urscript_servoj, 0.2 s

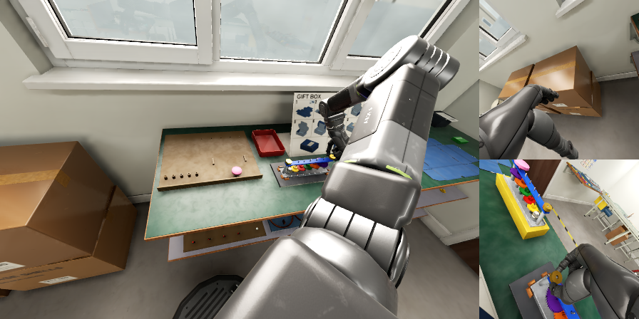R joints -13 119 -49 72 129 -74 140, 138 -732 97, 0 0 -100, -100 3 0, 10, tips 16 29 124, 15 65 125, 6 45 63, -10 43 56, -22 42 51. L joints 111 66 -84 128 72 -83 63, 451 241 248, 0 0 -100, -100 0 0, 96, tips 15 12 123, 21 -106 124, 4 -106 125, -13 -107 122, -28 -104 102. Torso joints 195. Base. Head -46 41. Camera 122 -62 559, 42 -54 -73, -71 -70 10
servoj([-0.2350, 2.0837, -0.8507, 1.2505, 2.2516, -1.2951, 2.4502]) # right
rq_move(227) # right
set_thumb([0.016, 0.029, 0.124]) # right
set_index([0.015, 0.065, 0.125]) # right
set_middle([0.006, 0.045, 0.063]) # right
set_ring([-0.010, 0.043, 0.056]) # right
set_little([-0.022, 0.042, 0.051]) # right
servoj([1.9340, 1.1549, -1.4629, 2.2378, 1.2606, -1.4551, 1.0923]) # left
rq_move(0) # left
set_thumb([0.015, 0.012, 0.123]) # left
set_index([0.021, -0.106, 0.124]) # left
set_middle([0.004, -0.106, 0.125]) # left
set_ring([-0.013, -0.107, 0.122]) # left
set_little([-0.028, -0.104, 0.102]) # left
set_torso([0.195])
set_base([0.000, 0.000, 0.0000])
set_head([-0.7977, 0.7213])

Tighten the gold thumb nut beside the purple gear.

servoj([-0.2317, 2.0862, -0.8541, 1.2548, 2.2477, -1.2904, 2.4451]) # right
rq_move(255) # right
set_thumb([0.016, 0.033, 0.123]) # right
set_index([0.016, 0.060, 0.124]) # right
set_little([-0.021, 0.041, 0.051]) # right
set_base([0.000, 0.000, -0.0002])
